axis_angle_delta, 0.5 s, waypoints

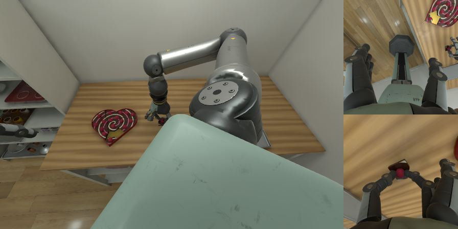R 323 -373 882, -2 0 -100, 99 11 -2, 15, tips 0 -18 145, 23 87 140, 0 14 146, -23 87 141. L 408 47 1225, 0 0 -100, 0 -100 0, 126, tips 0 76 145, 23 -74 147, 0 -74 147, -23 -74 147. Base. Head -60 54. Camera 90 -66 1465, 29 -50 -81, -87 -50 0

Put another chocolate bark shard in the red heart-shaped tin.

right position: 13.2 10.7 0.1; rotation: 0.00 0.00 1.00 33.1; gripper: 0.0; thumb: 0.0 0.3 -0.2; index: 0.0 0.0 0.0; middle: 0.0 -0.5 -0.2
left position: 0.0 0.1 0.0; rotation: -0.95 0.30 -0.03 0.1
base: 0.0 0.0 0.0
head: 0.1 0.0
